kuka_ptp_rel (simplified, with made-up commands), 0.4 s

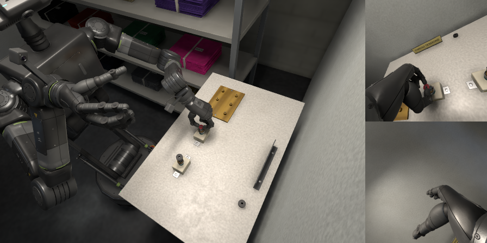R joints 70 22 -27 124 9 -86 126, 523 -115 1365, 73 68 11, 68 -74 4, 96, tips 15 -12 123, 21 106 124, 4 106 125, -13 107 122, -28 104 102. L joints 55 26 -47 100 28 -92 60, 559 122 930, 3 -12 -99, -98 -19 0, 5, tips 17 -32 107, 18 -59 109, 7 -45 63, -10 -42 56, -22 -42 51. Torso joints 295. Base. Camera 798 -297 1652, -36 46 -81, 86 49 -11

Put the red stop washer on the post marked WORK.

L: PTP_REL {A1 -0.45, A2 0.04, A3 -0.15, A4 -0.11, A5 -0.32, A6 0.50, A7 0.07}
L: GRIP(0.4)
